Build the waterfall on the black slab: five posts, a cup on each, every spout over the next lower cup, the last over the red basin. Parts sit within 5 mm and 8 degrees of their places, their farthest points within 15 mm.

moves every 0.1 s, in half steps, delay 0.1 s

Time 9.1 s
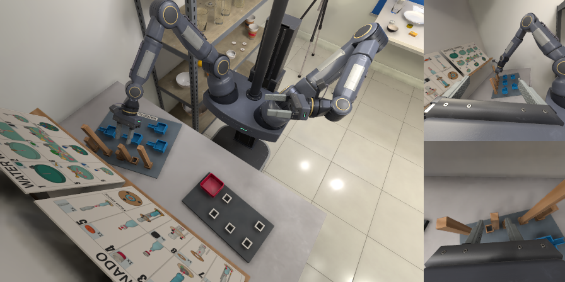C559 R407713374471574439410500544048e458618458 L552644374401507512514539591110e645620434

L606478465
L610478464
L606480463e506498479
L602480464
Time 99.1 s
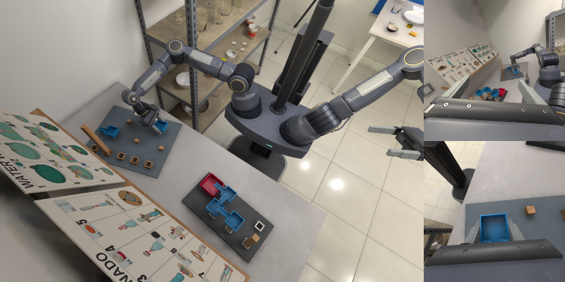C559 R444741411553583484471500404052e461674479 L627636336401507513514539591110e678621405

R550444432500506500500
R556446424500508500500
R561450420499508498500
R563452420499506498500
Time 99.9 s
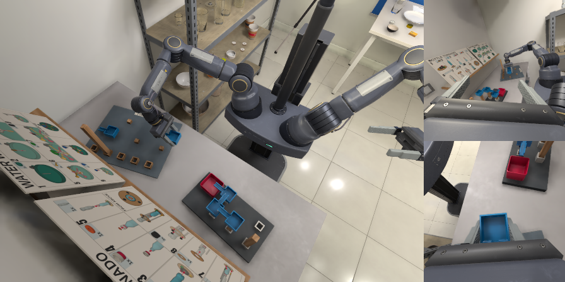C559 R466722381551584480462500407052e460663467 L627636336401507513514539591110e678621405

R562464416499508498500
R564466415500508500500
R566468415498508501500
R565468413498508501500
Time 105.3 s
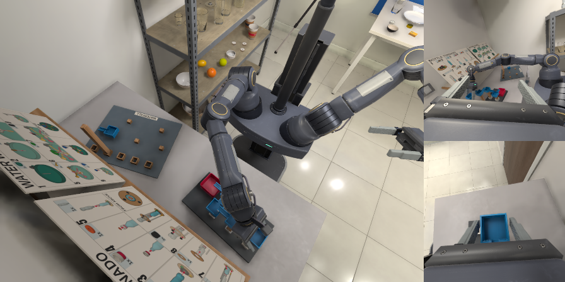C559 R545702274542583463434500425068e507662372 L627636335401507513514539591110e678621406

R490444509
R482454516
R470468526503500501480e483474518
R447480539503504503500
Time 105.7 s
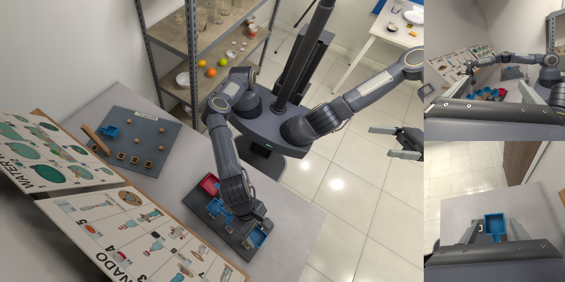C559 R543692276542583463434500425068e507657374 L627636335401507513514539591110e678621406

R429482553503510503500
R415486564503516501500
R410488568504518499500
R408488568504518499500
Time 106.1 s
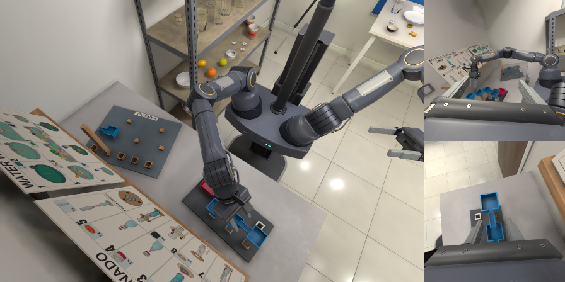C559 R528689287537585462428500431048e494651384 L627636335401507513514539591110e678621406

R411490570502518499500
R411490570502518499500
R409492570501518497500
R408492568501520497500
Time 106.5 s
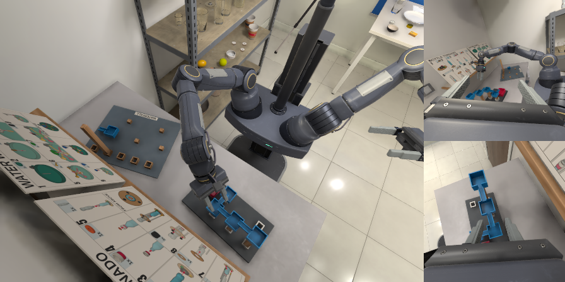C559 R509687301532585459419502441048e480645401 L627636335401507513514539591110e678621405

R410494568499520498500
R410492568499520498500e473478582
R411494565499520496500
R409494566499522496500
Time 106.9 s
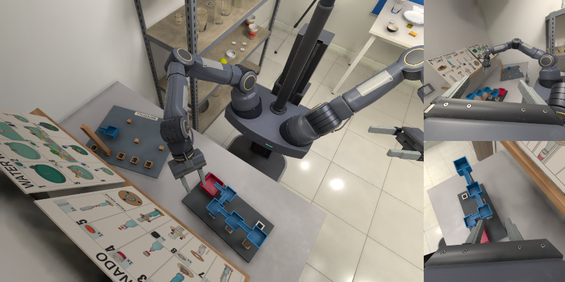C559 R489685315527584454411503454048e472641418 L627636335401507513514539591110e678621405

R411496565497522497500
R410496568497522497500
R412496567494522495500
R409496566494522495500
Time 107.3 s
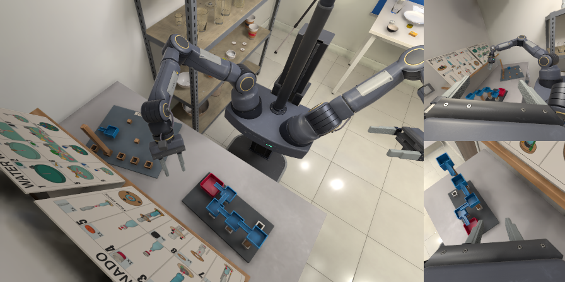C559 R470685328522582448405505468048e468639435 L627636335401507513514539591110e678621405

R407496566494522495500
R411498563493520498500
R409498564493522498500e491520559
R407500566493522498500
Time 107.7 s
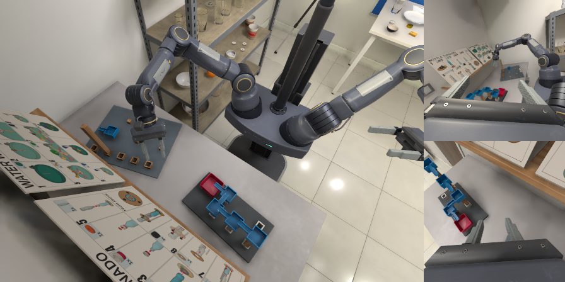C559 R451684342515579441402506483048e467639449 L627636335401507513514539591110e678621405

R406500567492522496500
R408498562491522497500e492526549
R408500562489522499500e489536547
R406504562489520499500
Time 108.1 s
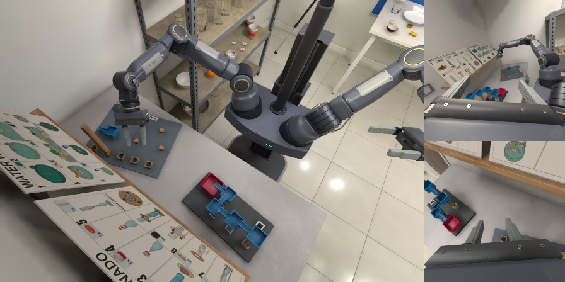C559 R431684355507575434400509499048e466645461 L627636336401507513514539591110e678621405

R404504563489520499500
R406504561489522499500
R407504558489522499500
R403506559487520500500
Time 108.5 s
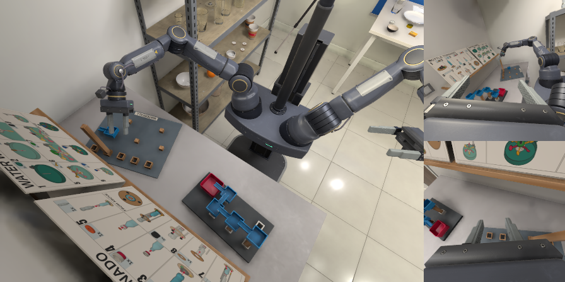C559 R411686368497570428401510514048e464651468 L627636336401507513514539591110e678621405

R403508559488518502500
R404510557487518504500e486550509
R405514552487518504500e482554497
R408520547488516502500
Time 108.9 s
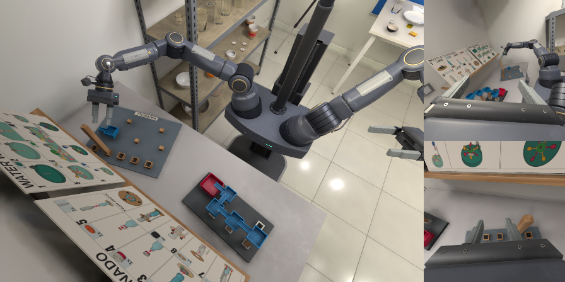C559 R390688380486562423404511526048e462660471 L627636336401507513514539591110e678621405

R419520537490510501500
R440518523494506502500
R465516509497502503500
R484508501
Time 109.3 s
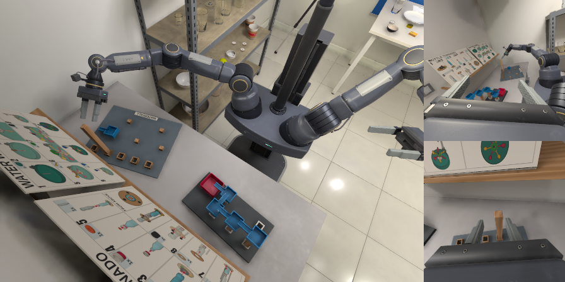C559 R375692387481558420406512531048e458669464 L627636336401507513514539591110e678621405

hold
hold
hold
hold
hold
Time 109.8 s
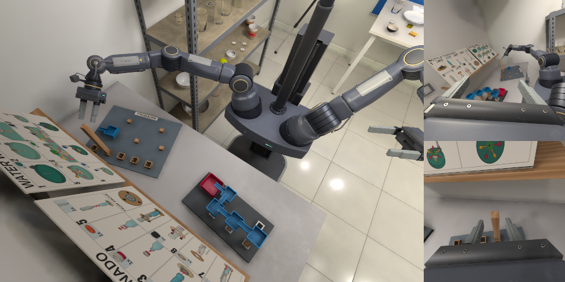C559 R373693387481557420406511531048e457671462 L627636336401507513514539591110e678621405

R504498499
R506496498
hold
hold
hold
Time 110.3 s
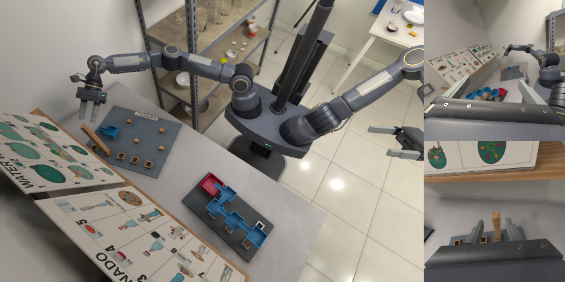C559 R374693386481557420406511531048e457671462 L627636336401507513514539591110e678621405

R497510490
R495522478
R492532467
R492532467
R492530469
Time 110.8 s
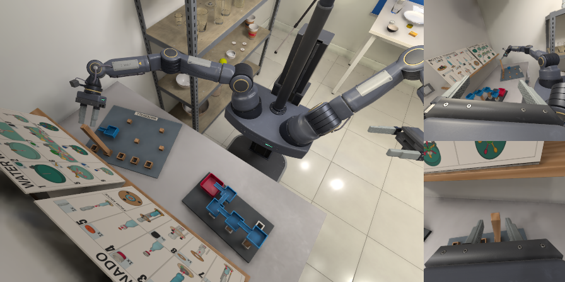C559 R373697382481557420406511531048e456673458 L627636336401507513514539591110e678621405

R495522478
R498512488
hold
hold
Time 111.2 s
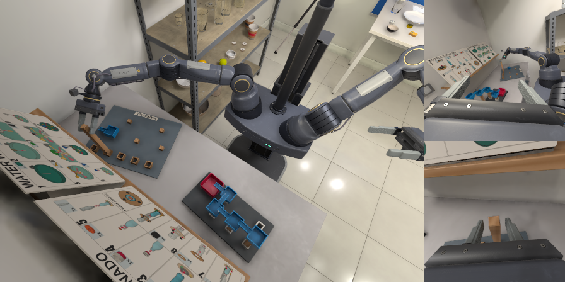C559 R371702377481557420406511531048e455676452 L627636336401507513514539591110e678621405

R501498502500500500460
R501498502500500500460
R503498501500500500460
hold
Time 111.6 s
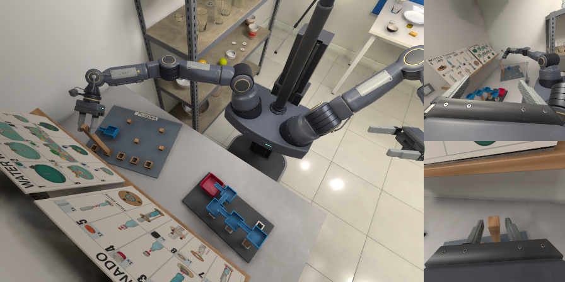C559 R371702377481557420406511531048e455676452 L627636336401507513514539591110e678621405

hold
hold
hold
R502498499500500500464
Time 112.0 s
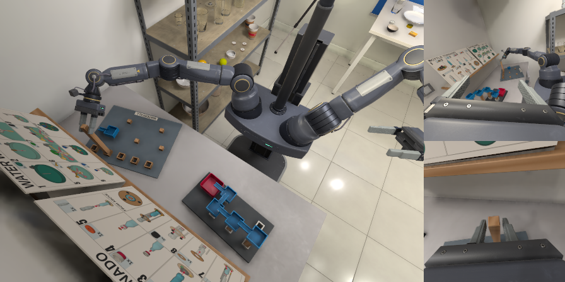C559 R371702377481557420406511531029e455676452 L627636336401507513514539591110e678621405

hold
hold
R501494502
R501480502
R503462501
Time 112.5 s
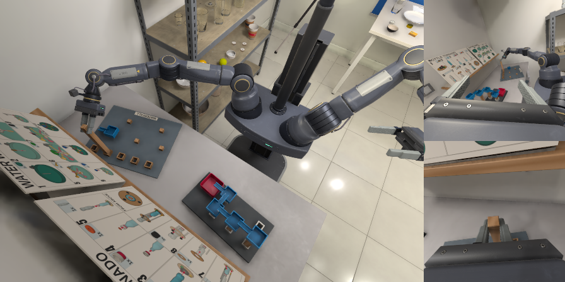C559 R371702377481557420405511531021e455676452 L627636336401507513514539591110e678621405

R506456498
R510458493502500499500
R529458478506500498500
R548452466510502499500
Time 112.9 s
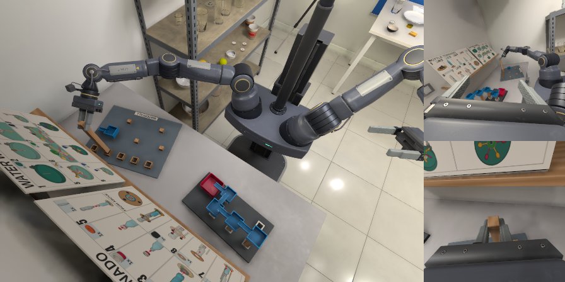C559 R372695376481558421406511531021e456672450 L627636336401507513514539591110e678621405

R569448458514502498500
R583448451513502496500
R590452451513504496500
R592454453513504496500
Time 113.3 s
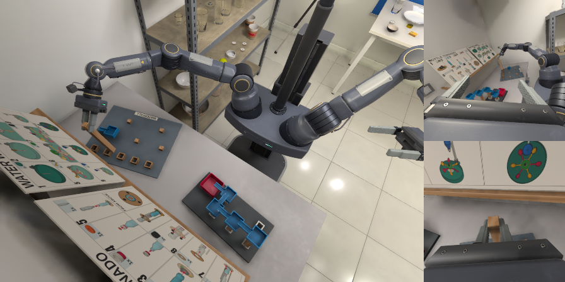C559 R384685368481565426406510533021e458661456 L627636336401507513514539591110e678621405

R591458457513504496500
R597458453511504496500
R597462455510504497500e531432491
R596464458510504497500
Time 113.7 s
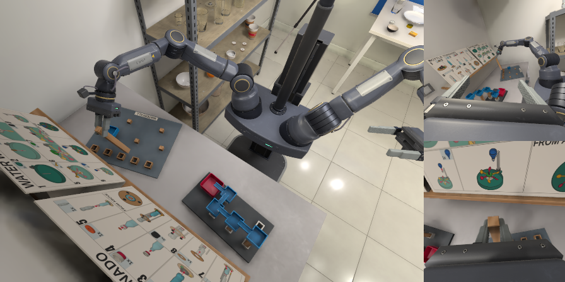C559 R404676358480572434408509538021e464647457 L627636336401507513514539591110e678621405

R598466459508504498500
R600468459508506500500
R600470459508506500500
R600470459506504498500
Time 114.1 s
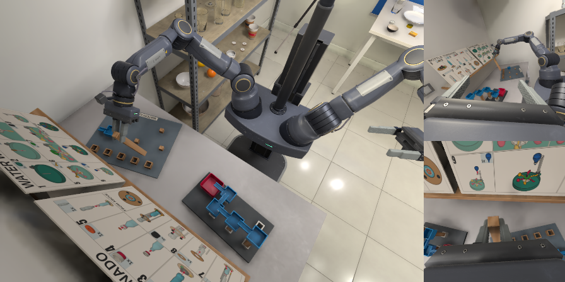C559 R424670349479576439409508542021e471635454 L627636336401507513514539591110e678621405

R602474458506504498500
R603476460504506499500
R599478461504506499500
R601480460502506499500
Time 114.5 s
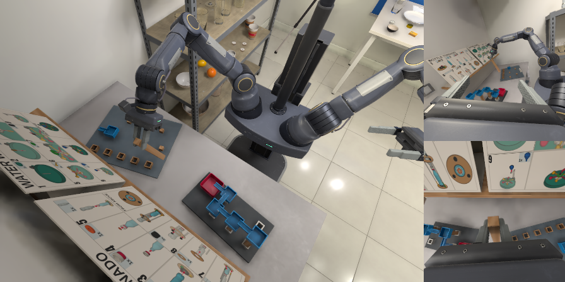C559 R445665340477579443411507546021e478626449 L627636335401507513514539591110e678621405

R601482460503506501500
R603486460501506502500
R605486459501506502500
R603490460501506502500
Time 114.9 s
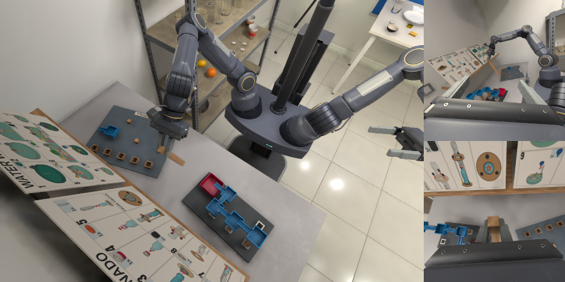C559 R466661331474580446413505550021e484620441 L627636335401507513514539591110e678621405

R601494460499506503500
R603496460497506503500
R601500462497506503500
R603502460497506503500e527502431
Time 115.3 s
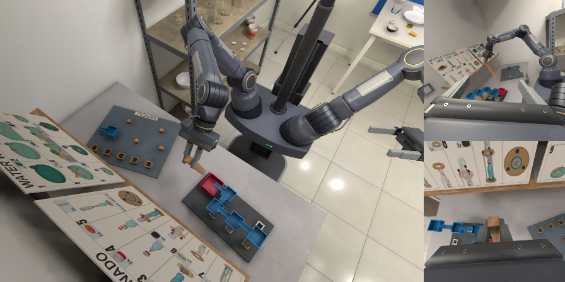C559 R488660322469579446416504554021e489618430 L627636335401507513514539591110e678621405

R601506460497506503500e530506428
R603510460495506506500e540506425
R599514461494506506500e547508427
R599518461492506507500e552510425
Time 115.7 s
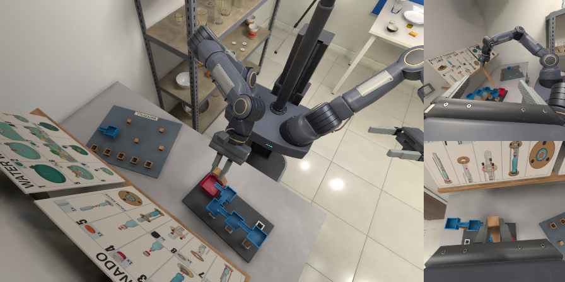C559 R510662313464576446418503558021e496619415 L627636335401507513514539591110e678621405

R596524460492506507500
R594530460492506507500
R594538460492506509500
R586544461492504509500
